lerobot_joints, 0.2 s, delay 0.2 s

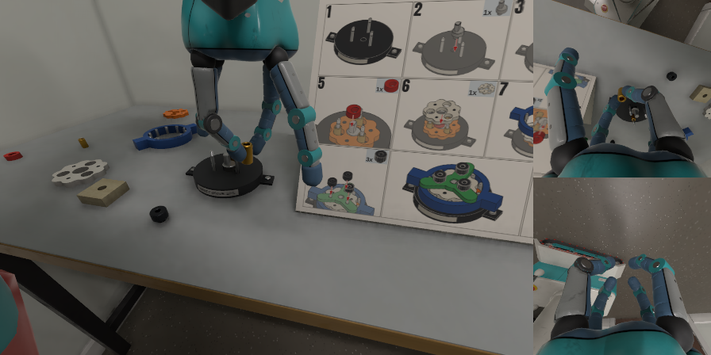R joints -12 51 -101 76 -41 -33 -24, -154 -412 451, -1 0 -100, -89 45 1, 30, tips 0 -22 123, 21 0 123, 0 22 123, -21 0 123. L joints 84 58 -73 139 -86 85 -89, 285 167 933, -3 0 -100, -99 13 3, 6, tips 0 9 123, 75 0 122, 0 -10 123, -76 0 122. Torso joints 407. Base. Head 34 34. Camera 150 50 1017, 68 47 -57, 56 -83 0
{"right_j1.pos": -11.5, "right_j2.pos": 51.3, "right_j3.pos": -100.9, "right_j4.pos": 75.8, "right_j5.pos": -40.7, "right_j6.pos": -32.9, "right_j7.pos": -23.9, "right_grip.pos": 24, "right_thumb_x.pos": 0.0, "right_thumb_y.pos": -21.9, "right_thumb_z.pos": 123.3, "right_index_x.pos": 21.1, "right_index_y.pos": 0.0, "right_index_z.pos": 122.9, "right_middle_x.pos": 0.0, "right_middle_y.pos": 21.5, "right_middle_z.pos": 123.0, "right_ring_x.pos": -21.1, "right_ring_y.pos": 0.0, "right_ring_z.pos": 122.9, "left_j1.pos": 83.9, "left_j2.pos": 57.6, "left_j3.pos": -72.6, "left_j4.pos": 139.0, "left_j5.pos": -86.0, "left_j6.pos": 85.4, "left_j7.pos": -89.0, "left_grip.pos": 5, "left_thumb_x.pos": 0.0, "left_thumb_y.pos": 9.2, "left_thumb_z.pos": 122.8, "left_index_x.pos": 75.0, "left_index_y.pos": 0.0, "left_index_z.pos": 121.9, "left_middle_x.pos": 0.0, "left_middle_y.pos": -10.5, "left_middle_z.pos": 123.1, "left_ring_x.pos": -75.5, "left_ring_y.pos": 0.0, "left_ring_z.pos": 122.0, "t1.pos": 407.3, "forward.pos": 0.0, "left.pos": 0.0, "turn_left.pos": 0.0, "pan.pos": 34.4, "tilt.pos": 34.4}

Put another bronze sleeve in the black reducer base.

{"right_j1.pos": -11.5, "right_j2.pos": 51.3, "right_j3.pos": -100.9, "right_j4.pos": 75.8, "right_j5.pos": -40.8, "right_j6.pos": -32.8, "right_j7.pos": -23.8, "right_grip.pos": 24, "right_thumb_x.pos": 0.0, "right_thumb_y.pos": -22.0, "right_thumb_z.pos": 123.3, "right_index_x.pos": 21.4, "right_index_y.pos": 0.0, "right_index_z.pos": 123.3, "right_middle_x.pos": 0.0, "right_middle_y.pos": 21.4, "right_middle_z.pos": 123.7, "right_ring_x.pos": -21.4, "right_ring_y.pos": 0.0, "right_ring_z.pos": 123.3, "left_j1.pos": 75.6, "left_j2.pos": 77.6, "left_j3.pos": -71.8, "left_j4.pos": 136.9, "left_j5.pos": -86.7, "left_j6.pos": 82.1, "left_j7.pos": -78.3, "left_grip.pos": 0, "left_thumb_x.pos": 0.0, "left_thumb_y.pos": -1.8, "left_thumb_z.pos": 116.4, "left_index_x.pos": 75.1, "left_index_y.pos": 0.0, "left_index_z.pos": 121.8, "left_middle_x.pos": 0.0, "left_middle_y.pos": 4.9, "left_middle_z.pos": 114.7, "left_ring_x.pos": -75.4, "left_ring_y.pos": 0.0, "left_ring_z.pos": 122.0, "t1.pos": 407.2, "forward.pos": 0.2, "left.pos": 0.0, "turn_left.pos": 0.0, "pan.pos": 34.3, "tilt.pos": 34.4}
